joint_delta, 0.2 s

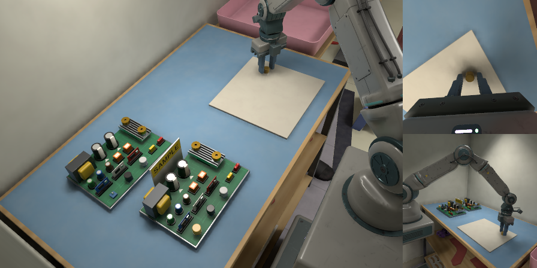R joints 37 50 -5 83 5 47 -14, 515 -384 28, -1 0 -100, -49 -87 0, 33. Torso joints 458. Base. Camera 164 503 774, 39 -52 -76, -84 -54 -6

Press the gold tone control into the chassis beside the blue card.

R500503500499500497500500 B500500500
